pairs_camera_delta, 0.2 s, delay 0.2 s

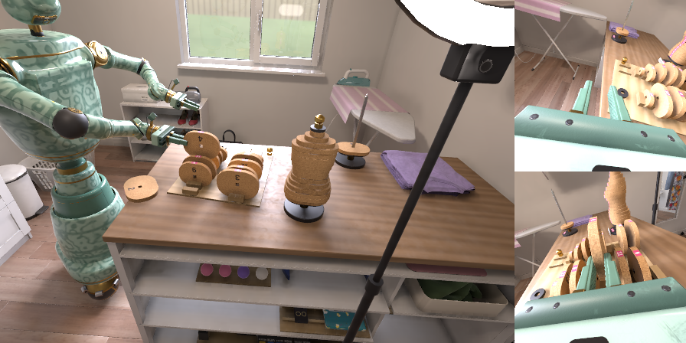R -293 -123 1081, 97 25 -5, -18 52 -84, 15. L -319 -335 1381, 92 35 15, -6 52 -85, 29. Base. Camera 1443, 5 -84 -53

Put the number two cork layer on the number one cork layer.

R: position x=-2 y=+40 z=+24 rotation rx=+0.1 ry=+0.3 rz=-0.3 grip=-15 | L: position x=+0 y=+0 z=+0 | base forward=+0 left=+0 turn_left=+0.0
